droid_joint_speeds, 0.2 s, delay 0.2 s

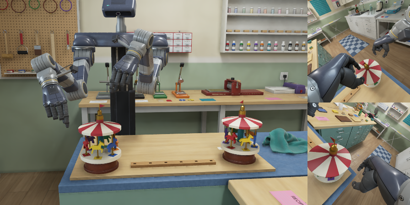R joints 2 66 14 50 13 -87 -26, 696 -198 194, -6 16 -98, 94 34 0, 23, tips 15 20 125, 16 73 125, 6 44 74, -10 40 66, -21 39 59. L joints -17 71 7 62 13 -95 6, 638 -22 304, -8 -32 -94, -95 32 -3, 14, tips 15 -27 124, 15 -68 125, 6 -44 74, -10 -41 66, -21 -39 60. Torso joints 632. Base. Camera 1675 20 470, -97 10 -21, 10 99 1

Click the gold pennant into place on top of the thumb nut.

[0.00, 0.00, 0.00, 0.00, 0.00, 0.00, 0.00, 0.76, 0.000, 0.000, 0.000, 0.000, 0.000, 0.000, 0.000, 0.000, 0.000, 0.000, 0.000, 0.000, 0.000, 0.000, 0.000, 0.05, -0.07, 0.02, 0.19, 0.03, -0.14, -0.02, 0.85, 0.000, 0.000, 0.000, 0.000, 0.000, 0.000, 0.000, 0.000, 0.000, 0.000, 0.000, 0.000, 0.000, 0.000, 0.000, 0.000, 0.000, 0.000, 0.00]
